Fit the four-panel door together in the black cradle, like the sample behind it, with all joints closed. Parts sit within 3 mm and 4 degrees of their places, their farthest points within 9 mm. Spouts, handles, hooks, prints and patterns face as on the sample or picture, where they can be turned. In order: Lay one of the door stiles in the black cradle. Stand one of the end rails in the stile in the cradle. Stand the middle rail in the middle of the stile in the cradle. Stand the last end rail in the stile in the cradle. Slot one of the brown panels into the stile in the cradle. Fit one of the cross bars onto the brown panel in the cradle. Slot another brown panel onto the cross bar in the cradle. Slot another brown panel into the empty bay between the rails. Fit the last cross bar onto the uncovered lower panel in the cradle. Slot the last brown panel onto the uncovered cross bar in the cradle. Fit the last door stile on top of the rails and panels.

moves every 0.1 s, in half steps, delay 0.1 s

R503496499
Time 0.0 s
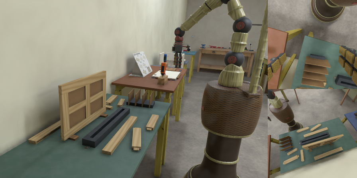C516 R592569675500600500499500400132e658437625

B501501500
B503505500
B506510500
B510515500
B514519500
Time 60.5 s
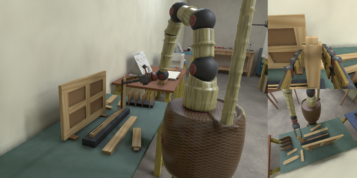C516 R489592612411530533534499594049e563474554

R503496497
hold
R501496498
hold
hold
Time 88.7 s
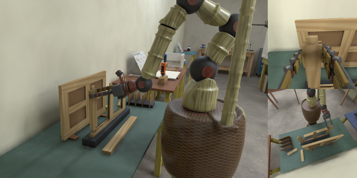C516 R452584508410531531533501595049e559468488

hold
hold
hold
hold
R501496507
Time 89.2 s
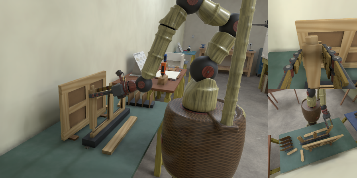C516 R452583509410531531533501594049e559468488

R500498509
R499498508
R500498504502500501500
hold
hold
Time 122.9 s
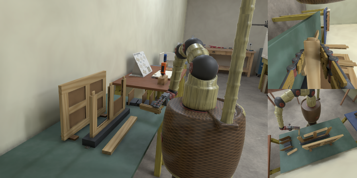C516 R551638593445518418490402485039e588535597

R560542448478502514500
R546534459484500511500
R523518477
R507504490
hold
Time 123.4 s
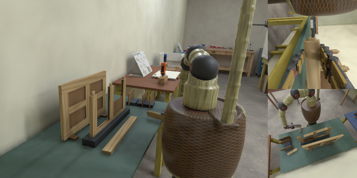C516 R561646585443503418498400497039e596550596

hold
hold
hold
R500498500
hold
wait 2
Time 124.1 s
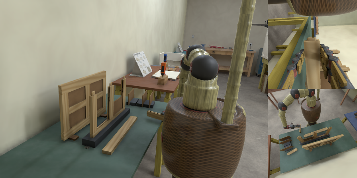C516 R561646585444504417498400497039e595550596

R502506501499500502500
R505514504
R505518504
R504514506
R504508502
hold
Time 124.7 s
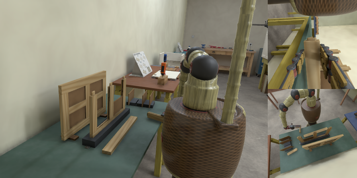C516 R561650586444503417499400498039e596555595

hold
hold
R498500499
R498504499
R501508498
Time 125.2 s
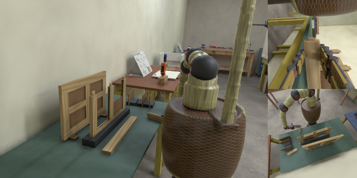C516 R561651587444503417498400498039e596556595

R502508496
R502508496
R501496498
hold
hold
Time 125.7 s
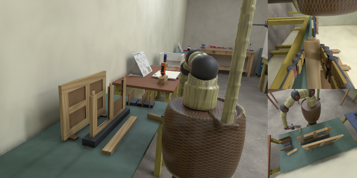C516 R562652587444502418499400498039e596557595

hold
hold
hold
R499496497500500500517
hold
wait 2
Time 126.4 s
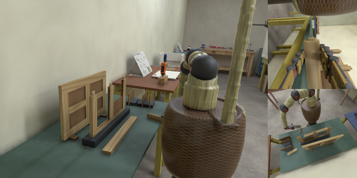C516 R562652587444503417498400498046e596557595

hold
hold
hold
hold
R501496498515500491500
R501494498529500480500
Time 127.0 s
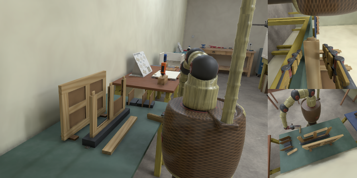C516 R561652586444506418497400495056e596554595

R502488501542500470500
R503488499548500466500
R502486501552500466500
R500486500553498464500
R498486499551498463500
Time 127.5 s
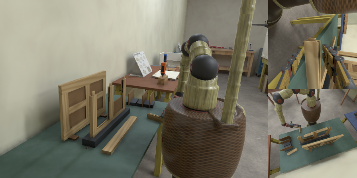C516 R562650586452553430470415456056e592518592

R496484500549498463500
R491486500546498459500
R485486504544498456500
R477490507538496453500
R474492510535494450486
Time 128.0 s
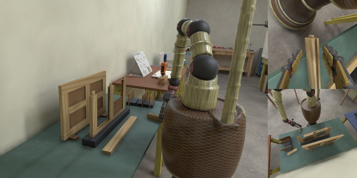C516 R558647587479589459447455428056e576488578

R472492509534492452500
R473492508535492456500
R481494503531492465500
R488496501525494474500
R496496500515496487500
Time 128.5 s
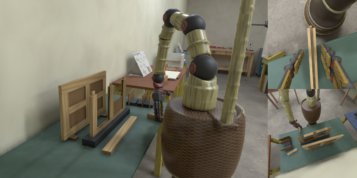C516 R552647589515598486443496418042e555480567

hold
hold
R503498497
hold
hold
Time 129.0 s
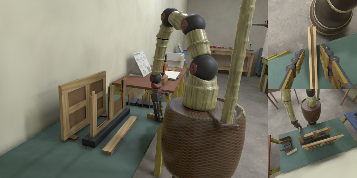C516 R552647589516598488444499417042e553480566

hold
R502496496
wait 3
R504500495
R507500494502500501460
R507500494502502501460
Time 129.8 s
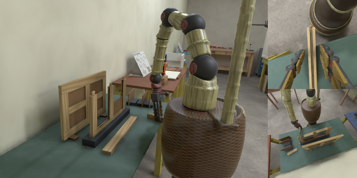C516 R552647588516598488444499417042e553480566

R503498497502502501460
R501498498500500500500
hold
R500496500500500500462
hold
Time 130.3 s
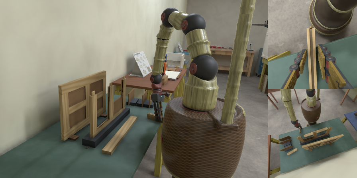C516 R552647588516598489443500418022e554480566

hold
hold
hold
hold
hold
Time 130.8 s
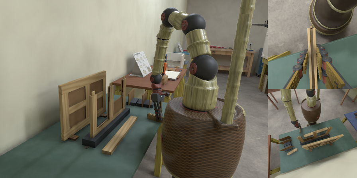C516 R552647588516598489443500418019e554480566

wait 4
R503496499
hold
hold
hold
R496474498500496500500
R487452499499492502500
R465432500494480504500
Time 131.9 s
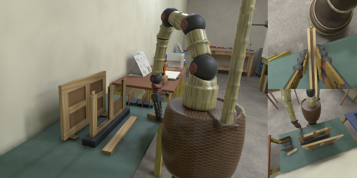C516 R552644588516598489445500417019e554476563

R444426497489466506500
R429418503484456506500
R425416506482450507500
R426414509480446506500
R429412508481444505500
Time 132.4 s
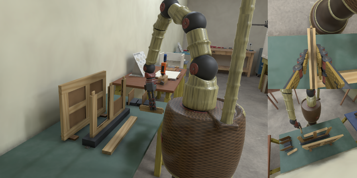C516 R536625589517597483476487404019e548466555

R429412508479444502500
R431412509478442499500
R431416509477442497500
R430416511477442497500
R431418509479442493500
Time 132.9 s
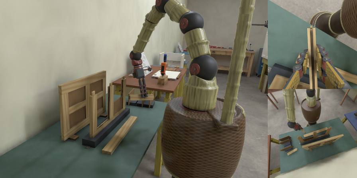C516 R517603591528593477525470408019e539462549

R431418509482442492500
R427418507483442490500
R422418507483442488500
R419422506485444485500
R416426502488446484500
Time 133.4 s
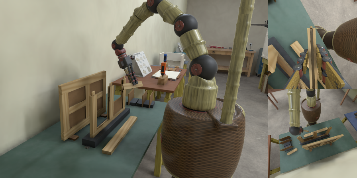C516 R498583593547586482562453438019e526465544

R413434499489448484500
R412444496491452485500
R424462493494462489500
R440480493497472492500
R469492495
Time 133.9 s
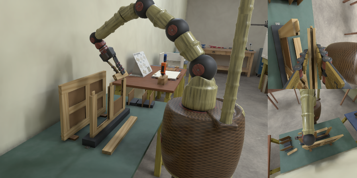C516 R476570593562578497574440470019e512473539

R491496496500494500500
hold
R505496498500500500500
hold
R501496498
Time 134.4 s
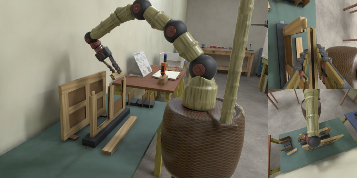C516 R474569592563578500575439474019e511473538

R499498497
R499508497
R499522497498500499500
R499528497498502499500
R498526499498502499500
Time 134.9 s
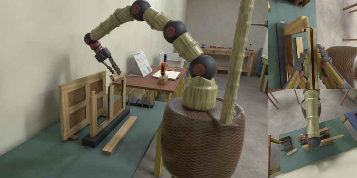C516 R473573592563577499575439474019e509477539

R501514503
R506502507
R506494507
hold
hold
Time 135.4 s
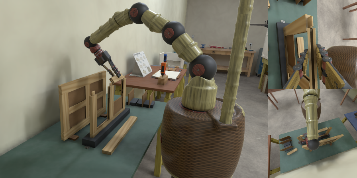C516 R473576594563577498574439474019e508478541

hold
R502496495
R502494490
R503496488
R501500492
R502506495
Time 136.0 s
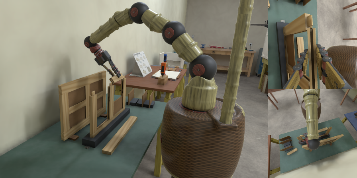C516 R473576593563577498574439474019e508478540

R503510499
R503510499
R503508497
R502506496500500500500
R502506496
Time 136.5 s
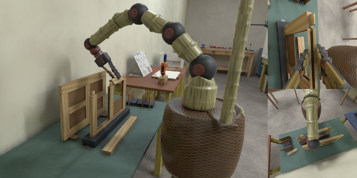C516 R473579593563577498574438474019e508479541

R503508497
R503508497
R503496497
hold
hold
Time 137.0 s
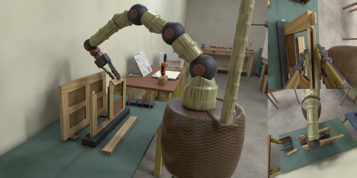C516 R473580592564577498574438474019e507480541

hold
R503496497
hold
R503496497502500505500
R506494496506500516500
R509492495508500526500
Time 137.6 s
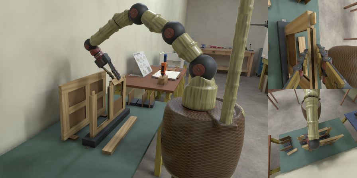C516 R473580592560580500577442472019e510476540

R511492494510500531500
R511494496510500531500
R509494495510500531500
R507494494510500531500
R509496495512500532500
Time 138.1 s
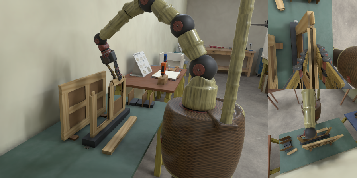C516 R475580592536593508589468468019e523461533

R509496495510502531500
R511498496510500531500
R509498495509500528500
R509500495507500523500
R508502497505500518500
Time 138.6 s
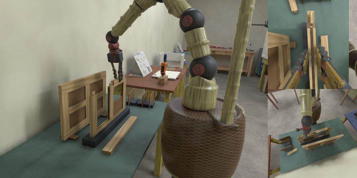C516 R477580591511598517594495466019e536451527

R505502498502500510500
hold
hold
R501524498
R501546498
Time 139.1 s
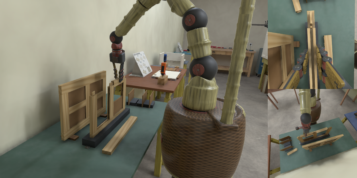C516 R477581591506598518594500466019e537450526

R503564499
R502570501
R504576502
R504580500
R507576499
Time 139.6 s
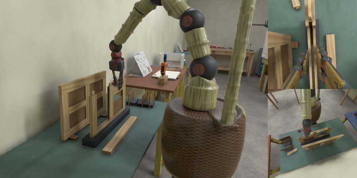C516 R476597591507598518594500467019e531457531

R504562500
R504538500
hold
hold
hold
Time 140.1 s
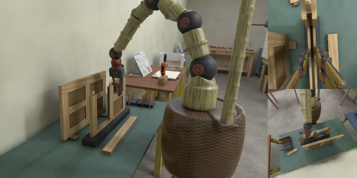C516 R476605591506598518594500467019e528461534

R504514500
R504524500
R504530500
R504528500
R504528500
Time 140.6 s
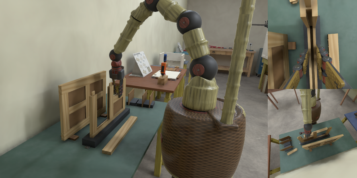C516 R477609591507598518594500466019e527463535

R503526499
R505528498
hold
hold
R503516497
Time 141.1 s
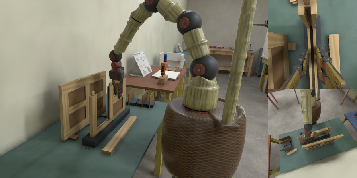C516 R476609591507598519594500466019e526464535

R503506499500500500500
R503504499
hold
hold
R503494497
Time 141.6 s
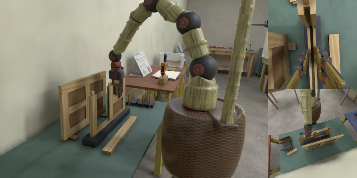C516 R476609591507598519594500466019e526463535

hold
hold
hold
R501496498500500500517
hold
hold
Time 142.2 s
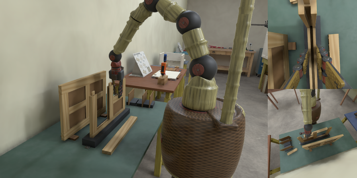C516 R476609591507598519594500466019e526463535

hold
hold
hold
hold
hold
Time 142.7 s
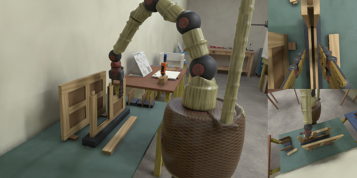C516 R476609591507598519594500466036e526463535

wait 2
R503480497
R503460499
R503444499
R503442499
R501442498
